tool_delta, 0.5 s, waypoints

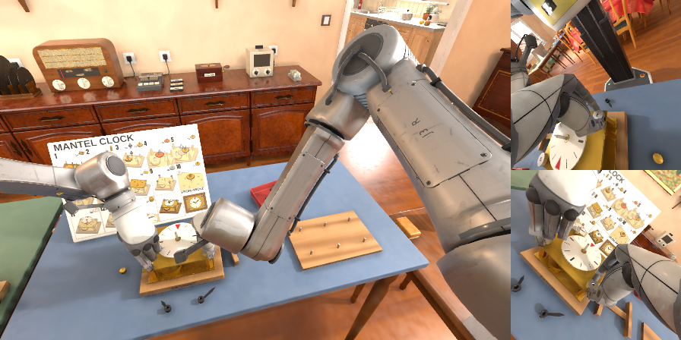R -121 539 375, -3 100 2, -48 -3 88, 9, tips 16 32 134, 17 66 134, 7 48 68, -11 47 60. L -261 539 339, 3 100 -1, -70 3 71, 8, tips 16 -33 134, 17 -67 135, 7 -48 68, -11 -47 60. Base. Camera 637, 0 61 79, 100 0 0

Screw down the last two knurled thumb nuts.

R499499500499495588491t501516495i501488496m500500500r500500500 L499501500501505588492t502485495i503516495m500500500r500500500 B500500500
